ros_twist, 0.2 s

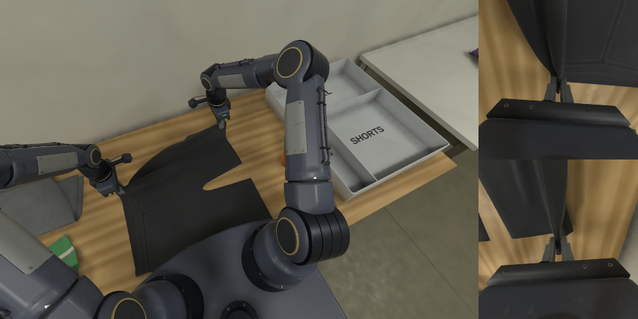R 585 -203 100, 0 -1 -100, 100 0 0, 11. L 492 225 57, 0 0 -100, -100 0 0, 8. Base. Head -25 59. Camera 36 -29 775, 46 -22 -86, -42 -91 0

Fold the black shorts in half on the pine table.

right_twist: {linear: {x: -0.077, y: 0.002, z: 0.080}, angular: {x: 0.00, y: 0.00, z: 0.00}}
right_gripper: {position: 0.005}
left_twist: {linear: {x: -0.037, y: 0.000, z: 0.037}, angular: {x: 0.00, y: 0.00, z: 0.00}}
left_gripper: {position: 0.008}
cmd_vel: {linear: {x: 0.000, y: 0.000}, angular: {z: 0.00}}
head: {pan: 0.00, tilt: 0.00}
